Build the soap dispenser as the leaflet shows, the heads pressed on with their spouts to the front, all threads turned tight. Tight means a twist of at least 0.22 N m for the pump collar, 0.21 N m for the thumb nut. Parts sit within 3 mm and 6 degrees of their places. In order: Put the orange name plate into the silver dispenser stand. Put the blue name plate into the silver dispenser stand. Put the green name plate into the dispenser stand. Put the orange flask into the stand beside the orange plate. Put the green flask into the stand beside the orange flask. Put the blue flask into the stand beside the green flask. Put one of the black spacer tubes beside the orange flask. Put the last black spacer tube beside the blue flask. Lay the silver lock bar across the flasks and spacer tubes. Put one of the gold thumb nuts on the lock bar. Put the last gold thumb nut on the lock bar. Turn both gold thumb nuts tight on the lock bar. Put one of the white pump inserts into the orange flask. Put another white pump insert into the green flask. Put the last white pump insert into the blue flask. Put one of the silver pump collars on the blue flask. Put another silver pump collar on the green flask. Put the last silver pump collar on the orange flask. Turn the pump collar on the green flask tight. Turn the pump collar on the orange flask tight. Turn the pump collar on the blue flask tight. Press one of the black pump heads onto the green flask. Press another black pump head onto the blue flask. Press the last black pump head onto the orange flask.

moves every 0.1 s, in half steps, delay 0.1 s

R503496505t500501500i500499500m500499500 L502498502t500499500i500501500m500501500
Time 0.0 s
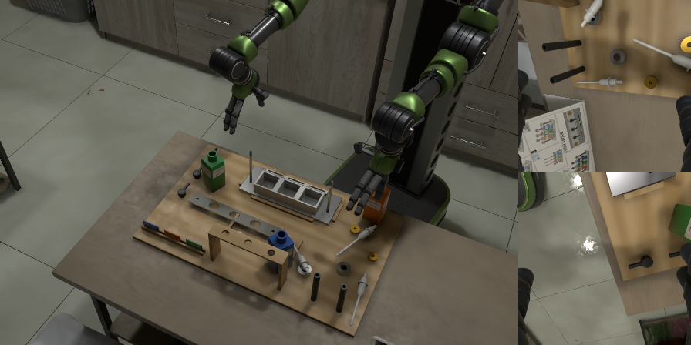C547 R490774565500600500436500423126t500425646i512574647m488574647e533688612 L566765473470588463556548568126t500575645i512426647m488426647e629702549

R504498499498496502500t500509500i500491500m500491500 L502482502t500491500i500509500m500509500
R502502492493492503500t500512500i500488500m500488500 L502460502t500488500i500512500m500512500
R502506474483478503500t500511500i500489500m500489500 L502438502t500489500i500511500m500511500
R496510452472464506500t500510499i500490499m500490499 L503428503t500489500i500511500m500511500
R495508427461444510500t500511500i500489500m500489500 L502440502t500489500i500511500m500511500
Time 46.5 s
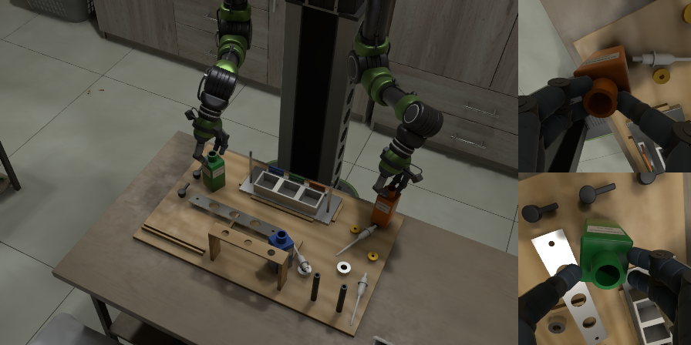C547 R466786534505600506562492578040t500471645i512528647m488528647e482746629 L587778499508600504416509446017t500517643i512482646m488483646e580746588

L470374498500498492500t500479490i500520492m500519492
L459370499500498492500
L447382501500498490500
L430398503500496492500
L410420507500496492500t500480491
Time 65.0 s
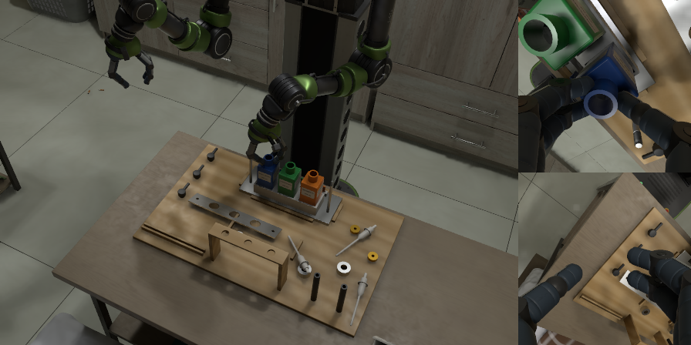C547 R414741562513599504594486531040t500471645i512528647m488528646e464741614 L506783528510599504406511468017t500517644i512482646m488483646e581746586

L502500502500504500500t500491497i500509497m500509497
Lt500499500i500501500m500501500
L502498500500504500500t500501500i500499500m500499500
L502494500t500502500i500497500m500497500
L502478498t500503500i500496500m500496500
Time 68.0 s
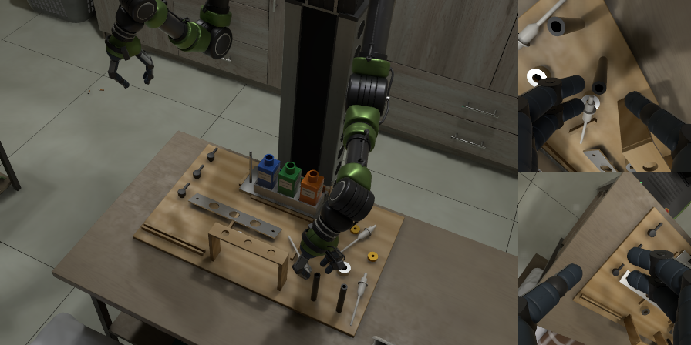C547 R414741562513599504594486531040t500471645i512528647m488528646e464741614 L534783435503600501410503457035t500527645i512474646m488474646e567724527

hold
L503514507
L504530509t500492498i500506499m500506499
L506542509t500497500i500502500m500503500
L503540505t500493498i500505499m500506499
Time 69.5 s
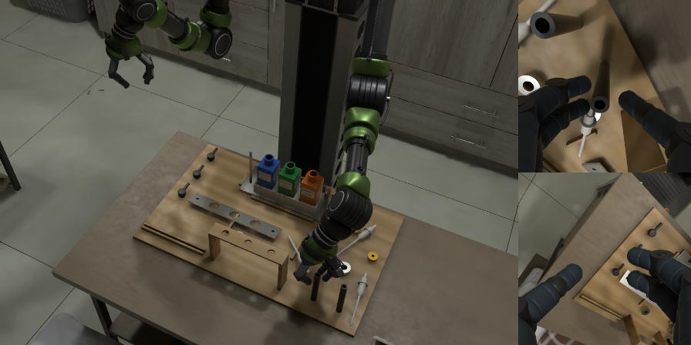C547 R414741561513599504594486531040t500471645i512528647m488528646e464741614 L534792436503600501410503457012t500515645i512486646m488486647e567724527

hold
hold
hold
Lt500498500i500502500
Lt500497500i500503500
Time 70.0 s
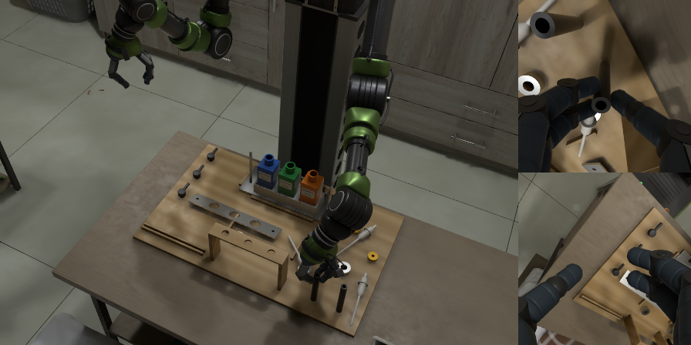C547 R414741561513599504594486531040t500471645i512528647m488528646e464741614 L534792436503600501410503457008t500513646i512488647m488488647e567724527

hold
Lt500497499i500503499m500502499
Lt500497498
Li500503498m500503499
Lt500498498m500503499
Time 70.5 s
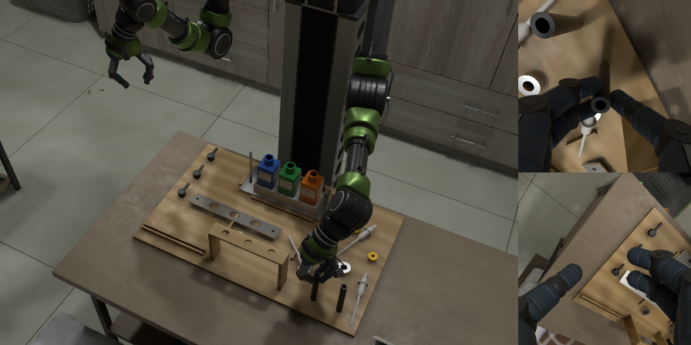C547 R414741561513599504594486531040t500471645i512528647m488528646e464741614 L534792436503600501410503457006t500512645i512489647m488488647e567724527

L500496502i500503498
L500482502
L501466506498500502500
L500444527487500503500
L503428552476500507500
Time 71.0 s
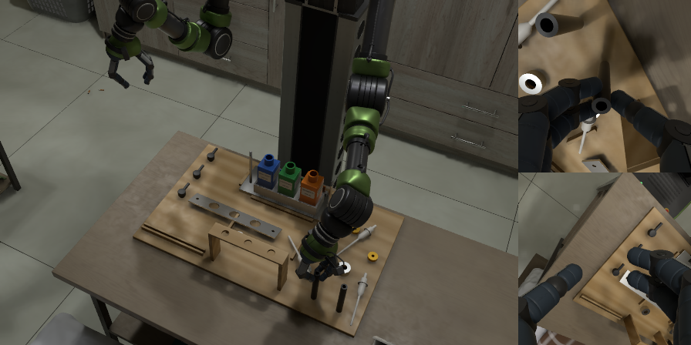C547 R414741561513599504594486531040t500471645i512528647m488528646e464741614 L534786438502600497410500456006t500513645i512489646m488489646e568726529

L504412579472502508500
L506400595476504507500
L504396605482504506500
L504396607489504506500
L502398607491504504500
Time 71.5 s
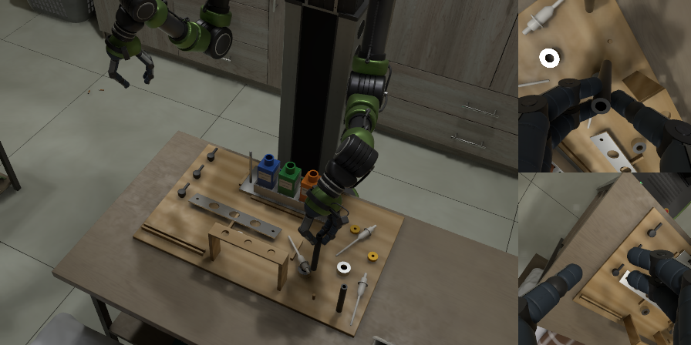C547 R414740562513599504594486531040t500471645i512528647m488528646e464741614 L535767455497598482409490459006t500512645i512489646m488489646e572740552

L504398605493506503500
L506404608
L511414609498504500500
L521440611504500499500
L535470612513498497500
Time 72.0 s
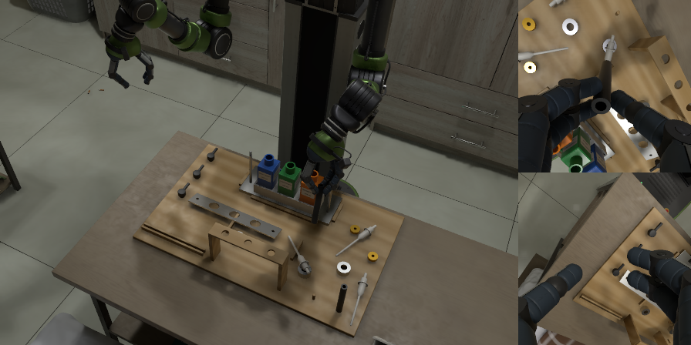C547 R414741562513599504594486531040t500471645i512528647m488528646e464741614 L537748477495598478408487462006t500512645i512489646m488489646e575744565

L549504613524494493500
L558530613533492491500
L555538608533492489500
L544536601528494492500
L525522573518498494500
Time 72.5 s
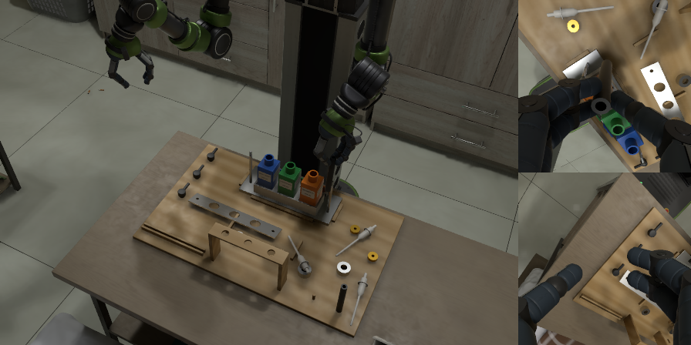C547 R414741561513599504594486531040t500471645i512528647m488528646e464741614 L548753502502600499410501456006t500512645i512489646m488489646e578746579

L512510541
L503502515
L501500504
hold
hold
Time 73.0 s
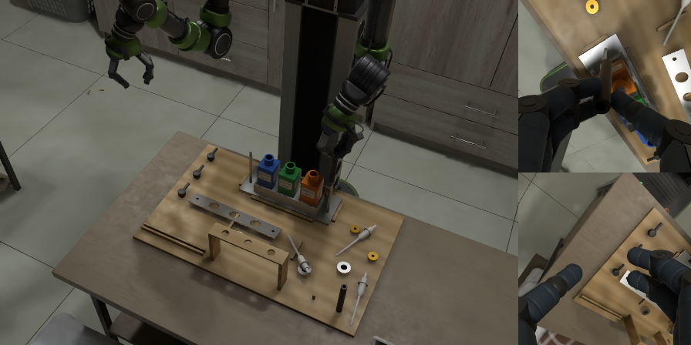C547 R414741561513599504594486531040t500471645i512528647m488528646e464741614 L549754505503600501410503456006t500512645i512489646m488489646e579746582

L503502503504500499500
L503508503509500498500
L503514503
L502518500
L502522502
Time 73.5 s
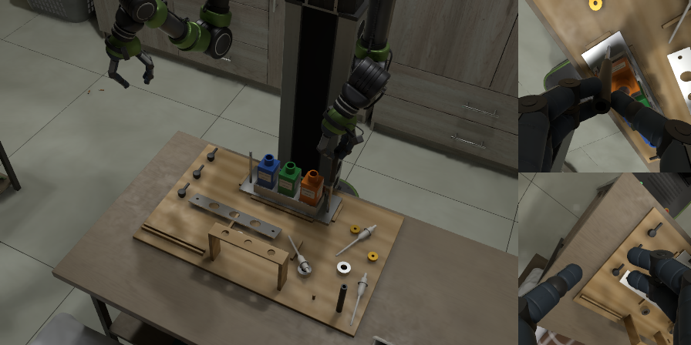C547 R414741561513599504594486531040t500471645i512528647m488528646e464741614 L549756505504600505410506457006t500512645i512489646m488489646e579746581

L502528502
L502538502
L502546502
L502550502
L502552502
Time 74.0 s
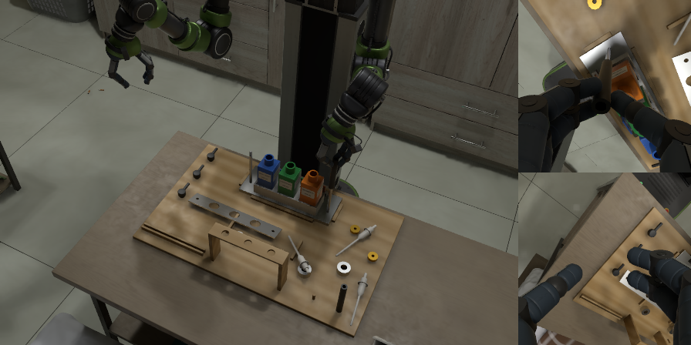C547 R414741562513599504594486531040t500471645i512528647m488528646e464741614 L549764506504600505410506457006t500512645i512489646m488489646e580746586

L502552502
L500552500
L500552502
L500552502
L502552502
